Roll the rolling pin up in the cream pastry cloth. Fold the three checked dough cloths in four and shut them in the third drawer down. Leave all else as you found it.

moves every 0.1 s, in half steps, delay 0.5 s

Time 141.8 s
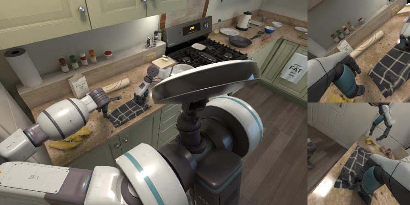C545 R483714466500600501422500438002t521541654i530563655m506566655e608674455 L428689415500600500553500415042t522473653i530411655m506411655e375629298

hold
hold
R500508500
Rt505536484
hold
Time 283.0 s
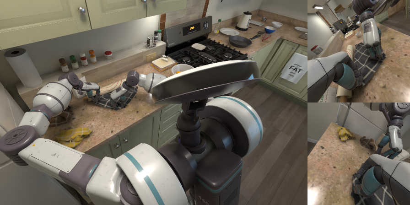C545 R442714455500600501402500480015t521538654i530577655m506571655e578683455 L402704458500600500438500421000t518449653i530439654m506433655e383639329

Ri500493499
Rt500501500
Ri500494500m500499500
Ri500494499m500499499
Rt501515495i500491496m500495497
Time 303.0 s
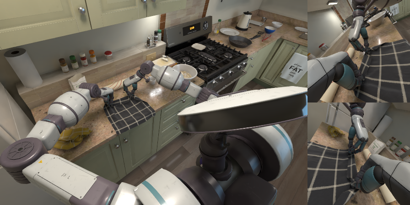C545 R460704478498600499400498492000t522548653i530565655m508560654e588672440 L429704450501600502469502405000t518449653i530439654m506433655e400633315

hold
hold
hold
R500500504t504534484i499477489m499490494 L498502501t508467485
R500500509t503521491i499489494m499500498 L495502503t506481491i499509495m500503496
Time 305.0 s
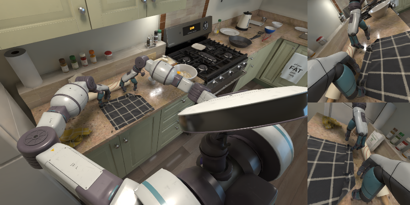C545 R459704492507600501401507492053t522521653i530594655m505594655e577665441 L417705456498600494468494405052t522478653i530406655m506405654e404633324

hold
hold
R503494501500506500500 L499492498500496500500
R505484502501512502500 L499484498502490499500
R510474501499518503500 L497472495502484499500
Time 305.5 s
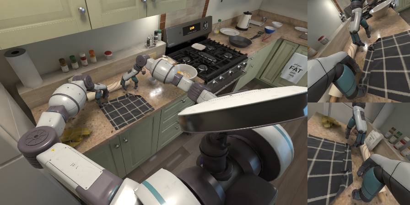C545 R460704495507600501401507492053t522521653i530594655m505594655e576664442 L414704456498600494468494405052t522478653i530406655m506405654e405633324

R516470500500522504500 L498466492504480500500e486468480
R518466499500526504500 L498462488504478500500e484462472
R521464497500528504500 L498460485504476500500
R521462497501528506500 L500462484506474499500
R526466497501530506500 L499464482506474499500
R528470496500530504500e547492506 L500470479503474498500
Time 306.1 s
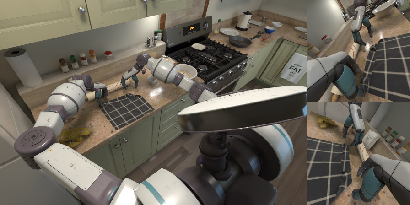C545 R461700495506600500400506501053t522521653i530594655m505594655e581664442 L414700456499600495476495403052t522478653i530406655m506405654e403629321

R529472498499530503500 L498468480502472499500
R529474495500530500500 L502474478502472499500e493466479
R532476491500530500500 L502476476500470500500
R538476490500530500500 L504476470500470500500
R539478487500530500500 L507476468500470500500
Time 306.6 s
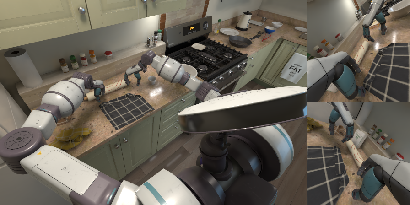C545 R467691495501600500404501527053t522521653i530594655m505594655e593664443 L414691452500600500499500400052t522478653i530406655m506405654e399621313

R542478485500530500500 L505478465498470501500
R544482484499530498500 L507482464498470501500
R545484486499528498500 L508486466498472501500
R540488485499524498500 L509488467500476500500e497480483
R532492487499518498500 L506492474498480501500e499484489
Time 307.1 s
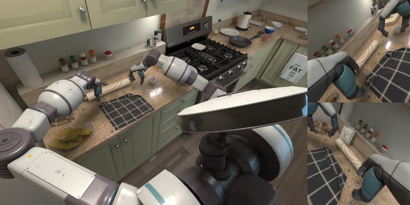C545 R476684493499600500415500552053t522521653i530594655m505594655e603663444 L414684445500600501525501403052t522478653i530406655m506405654e397614307

R522494490501514497500 L504494479498486501500e500490496
R511500496
R503498501500502500500
hold
hold
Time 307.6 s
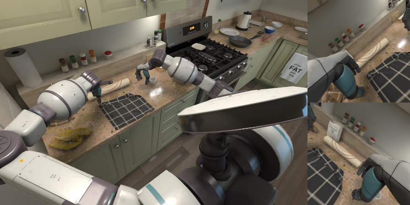C545 R486680489499600500430500572053t522521653i530594655m505594655e612662443 L416680436500600501549501413052t522478653i530406655m506405654e396609302

L502500499
hold
hold
hold
R495506496t500504500i500496500m500497500 L505506502500498500500t500497500i500503500m500503500
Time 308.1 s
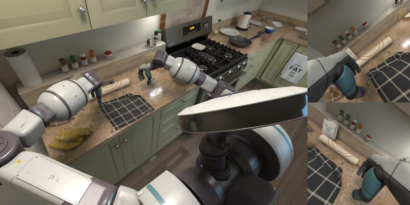C545 R489679488500600500434500575053t522521653i530594655m505594655e613662443 L416679435499600500552501415052t522478653i530406655m506405654e396609302

R490514490500502500500t500508499i500495499m500497499 L512514505i500502500m500501500
R484522484t500502500i500498500m500498500 L518524508500498500500t501486498i500509499m500504500
R478526482500504500500t500503500i500497500m500498500 L522530511500496500500t500498500i500502500m500501500
R478532481500504500500t500509499i500493499m500496499 L527536510500496500500t500495499i500504499m500502500
R477538479500504500500t500501500i500498500m500499500 L528540509500496500500t499505501i500497501e508514526
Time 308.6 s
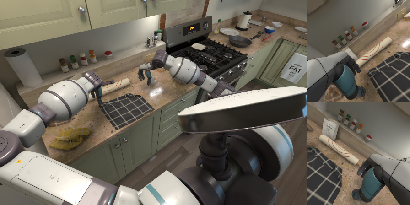C545 R489679488500600500434500575052t522521653i530594655m505594655e613662443 L417679434499600500552501415052t522478653i530406655m506405654e396609302

R478540481500504500500t500498500i500502500 L527542510500494500500e508514526
R480540481500504500500 L522540511e508518526
R485542486502506499500 L517544506500496500500e506520519
R486542487 L515544506500496500500e506522519
R491542492500504500500 L509544504502494499500e505520513
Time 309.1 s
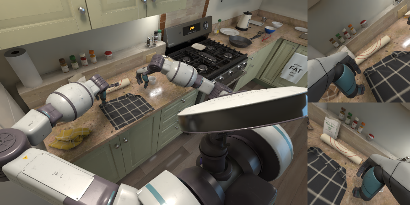C545 R483687483500600500436500577036t522531652i530586654m505589654e609666442 L423688437500600500555500417040t522471653i530412654m506409654e397613308

R497546495500504500500 L505548502
R499542498 L503544501
R501548497 L503546501
R500544500 L500546500
R501538502 L499538503
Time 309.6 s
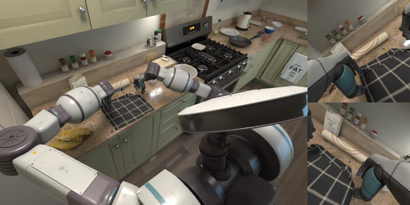C545 R479696480500600500439500579044t522526653i530590655m505590655e607670440 L427697439500600500558500419044t521474653i530409655m506409654e399617312

R500532500e505508497 L500532500e502512508
R500524500e504504500 L500522500
L500510500
hold
hold
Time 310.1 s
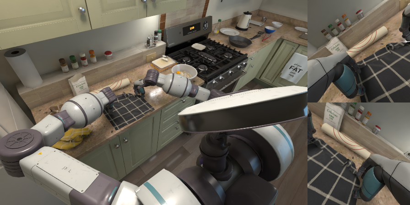C545 R479709479500600500440500580044t522526653i530590655m505590655e608676437 L428710439500600500559500419044t521474653i530409655m506409654e399625314

hold
R500502500
R500504500 L500504500
R500508500 L500506500
R500508500 L500508500
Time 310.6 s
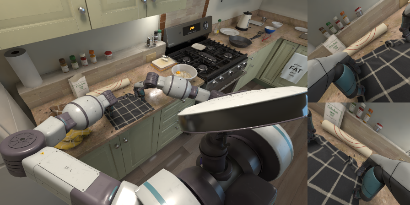C545 R479712479500600500440500580044t522526653i530590655m505590655e608677437 L428713439500600501559500420044t521474653i530409655m506409654e399626315

R500508500 L500508500
R500508500 L500510500
R500510500 L500510500
R500512500 L500510500
L500510500
hold
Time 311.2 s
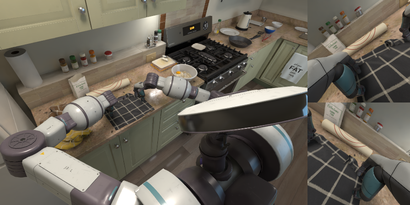C545 R479713479500600500440500580044t522526653i530590655m505590655e608677437 L428715439500600501559501420044t521474653i530409655m506409654e400626315

hold
Rt500499501i500501501 Li500501499
L497510499498498501500t501502500
R500512500500500500500 L497510499497498499500
R500512500i501501500
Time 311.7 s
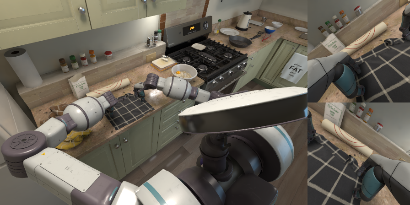C545 R479714479499600501440499580044t522526653i530590654m505590655e608678437 L428716439500600501559500419044t521474653i530409655m506409654e400627315

hold
R500510500t500498500i501501500 Li500499501m500500501
hold
Ri500501500 Lt500502501
Lt500502501
Rt500497500
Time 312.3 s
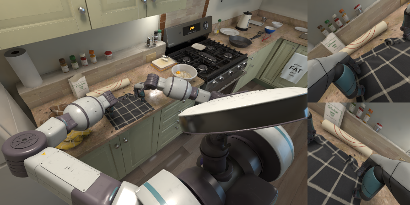C545 R479714479499600501440498580043t521526653i530590655m505590655e609678437 L428716439501600500560499420044t521474653i530410654m506409654e400627316

hold
Rt500499500i500499500m500498500 Lt500499500i500501500m500502500
Rt500504500i500495500m500495500 Lt500495500i500505500m500505500
R500510500 L500510500m500505500
Rt500504500i500495500m500495500 Lt500494500i500506500m500505500
R499512503t500504500i500495500m500495500 Lt500494500i500506500m500505500
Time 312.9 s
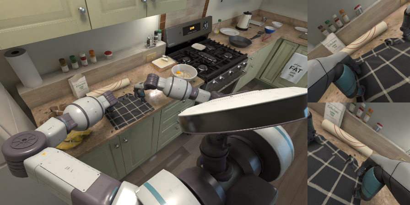C545 R479714479499600501440498580044t521526653i530591655m505590655e609678437 L428716439501600500560499420044t522474653i530410655m506410655e400627315

R499512503t500504500i500495500m500495500 Lt500494500i500506500m500505500
Ri500495500m500495500 Lt500493500i500506500m500505500
Rt500504500i500495500m500495500 Lt500492499i500506500m500505500
Rt500504500i500495500m500495500 Lt500492499i500506500m500505500
Rt500505500i500495500m500495500 Lt500491499i500506500m500505500
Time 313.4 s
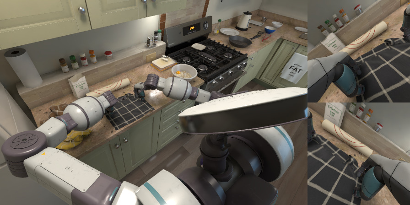C545 R479714479499600501440498580036t521529653i530586655m505584655e609678437 L428716438501600500560499420036t521472654i530415655m506415655e400627316

Rt500505500i500495500m500494500 Li500506500m500505500
Rt500505500i500495500m500494500 Lt500495500i500506500m500505500
Rt501505500i500495500m500494500 Lt500495500i500506500m500505500
Rt501505500i500495500m500494500 Lt500494500i500506500m500505500
Rt500505500i500495500m500494500 L498512501t500493500i500507500m500505500
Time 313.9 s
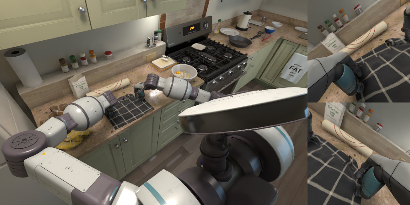C545 R479714479499600501440498580025t521533653i530579655m505577655e609678437 L428716439501600500560499420020t521464653i530424655m506423655e400627316

Rt500505500i500495500m500494500 Lt500493499i500507499m500506499
Rt500505500i500494500m500494500 L497512502t500491499m500506500
Rt500506500i500494500 Lt500490499m500506500
Rt500506500 Lt500492499i500501500m500505500
Rt500507499i500499499m500498499 L497512502t502482495i499508497m500504498
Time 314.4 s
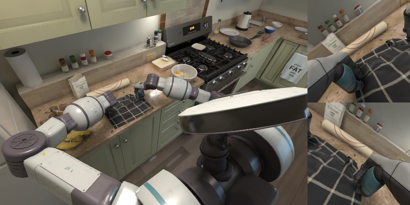C545 R479714479498600501440498580009t521540653i530572655m505567655e609678437 L428716438501600500560499420006t521459654i530434655m506431655e400627316

Rt501508498i499493498m501497499 Lt504469488i499516493m501508495
R500512500t503521492i499484494m501493496 L497510502t505459481i498524488m501511493
Rt505532486i498476490m501490494 Lt505460482
Rt505535484i499476488m501488493 Li496522489
Ri497478489 L497510499m501509495
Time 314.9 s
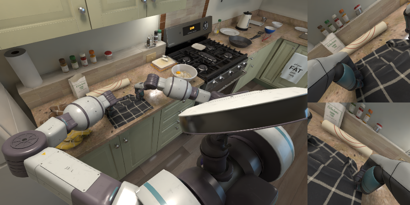C545 R479714479498600501440498580000t520544654i530567656m505561655e609678437 L428716439501600499560499420000t521457655i530439655m506439655e400627316

R499510503t504531486
R499512503m502492496 L497512499i498523489
hold
R501512502
Ri497477489
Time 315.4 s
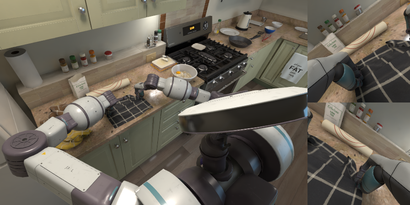C545 R479714479499600501440498580000t520551652i531563654m505557653e609678437 L428716439501600500560499420000t519453654i530439654m505440653e400627316

hold
hold
hold
hold
hold
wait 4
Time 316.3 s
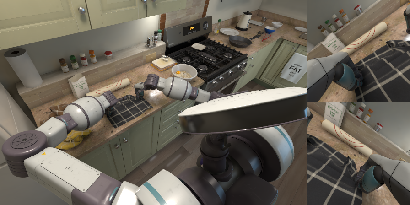C545 R479714479499600501440498580000t521551652i531563655m505555652e609678437 L428716439501600500560499420000t519453654i530440654m505440653e400627316

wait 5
R501506502 L497506499
R501500502 L497500499
R499490503 L497490499
R499478503 L497478499
R500468500 L497468499
R499464498 L499464498
R500464500499500498500 L502462499e499474498
R500464500 L500462500
R500466500t503514494i498488494m501501498 L500464500498502501500
R498466501499502498500m501502498 L500466500
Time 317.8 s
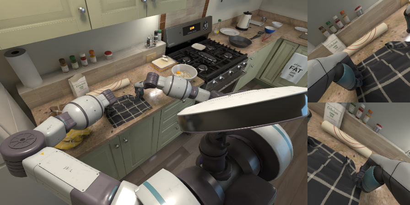C545 R479710479499600501440499580000t520554651i531562654m505556652e608677437 L428711439501600499560499420000t519453654i530441654m505440653e399626315

R498468501t503516493i497487493m501501498 L500468500
R500472500499500498500t504521491i497482492m501497498e495482507 L500472500500500500500
R500478500t503513494i498487494m500499499 L500476500
R500482500t502505497i501491497m499501501 L500482500
Rt501498500i502496499m499504502
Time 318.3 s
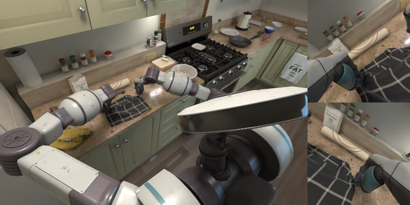C545 R479700480500600501440499580000t521555651i532563655m506558652e606673439 L428701439500600499559499420000t519452654i530441654m505440653e399620314

R500500500t500493501i501500500m499505503 L500500500
Rm499505503
hold
Rm500501500
Rt501507498i499495498m500498498
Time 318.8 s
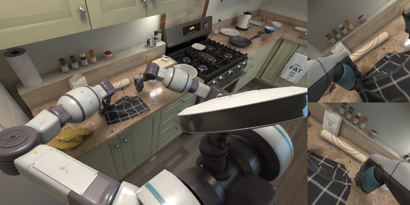C545 R479695479500600500440500580000t520555650i531565655m505560652e606670440 L428696439500600499559500419000t519452654i530441654m505440653e399618313

R497500499500496500500t501503499i499499499m501501499
R493500499500492500500t501489501i500514502m500514501
R486500499500484500500t500473502i501524503m500527502
R478502498500478500500t500471502i500524501m500523501
R473502497498472501500t500480501i499520499m501517500
R470502496498468501500t501492500i499511498m501508499
